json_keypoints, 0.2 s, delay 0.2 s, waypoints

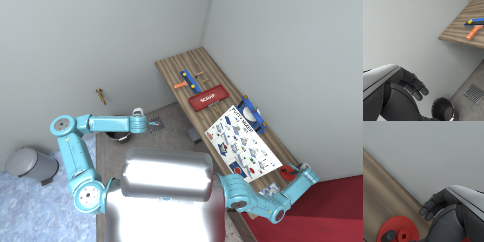R 167 -804 82, 1 -2 -100, 47 -88 2, 50, tips 15 14 124, 21 80 125, 4 79 126. L 423 132 277, 3 1 -100, -96 -29 -3, 46, tips 16 -16 125, 22 -77 125, 4 -77 125. Base. Camera -5 0 1107, 46 -9 -88, -5 -100 8
{"right": {"points": [166.3, -801.9, 202.4, 151.1, -773.0, 81.6, 183.9, -835.3, 83.1], "thumb": [14.8, 13.9, 124.5], "index": [21.2, 79.5, 125.4], "middle": [4.1, 79.4, 125.6]}, "left": {"points": [419.7, 131.6, 397.2, 391.8, 122.9, 276.2, 455.1, 141.8, 278.3], "thumb": [15.6, -16.2, 124.8], "index": [21.6, -77.2, 125.4], "middle": [4.2, -77.4, 125.1]}, "base": [0.0, 0.0, 0.000]}

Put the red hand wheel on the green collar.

{"right": {"points": [166.2, -801.4, 202.1, 150.7, -773.2, 81.2, 184.6, -835.3, 83.1], "thumb": [14.2, 14.3, 124.5], "index": [21.0, 80.0, 125.4], "middle": [4.1, 79.1, 125.6]}, "left": {"points": [419.8, 131.7, 397.0, 391.9, 122.9, 276.1, 455.4, 141.8, 278.2], "thumb": [15.5, -16.3, 124.8], "index": [21.5, -77.1, 125.5], "middle": [4.0, -77.9, 124.9]}, "base": [0.4, 0.4, 0.000]}
